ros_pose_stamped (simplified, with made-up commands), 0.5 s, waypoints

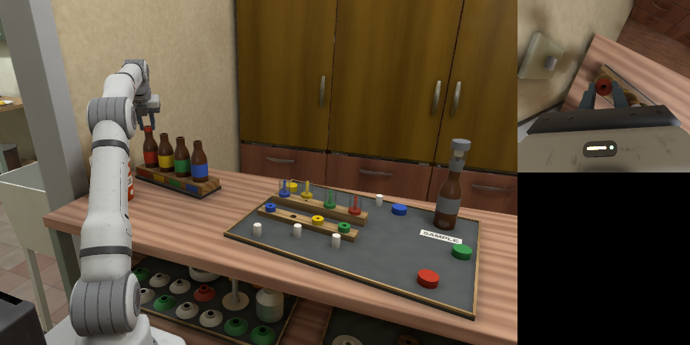R 670 373 1328, 34 22 -92, 52 -85 -1, 29. Base. Camera -334 -500 1662, 85 37 -38, 39 -92 -1
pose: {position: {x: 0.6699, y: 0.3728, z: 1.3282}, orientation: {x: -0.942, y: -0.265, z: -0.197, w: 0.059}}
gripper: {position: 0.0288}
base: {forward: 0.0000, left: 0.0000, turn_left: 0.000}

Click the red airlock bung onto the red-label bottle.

pose: {position: {x: 0.6716, y: 0.3732, z: 1.3298}, orientation: {x: -0.945, y: -0.266, z: -0.183, w: 0.056}}
gripper: {position: 0.0003}
base: {forward: -0.0001, left: 0.0000, turn_left: 0.000}
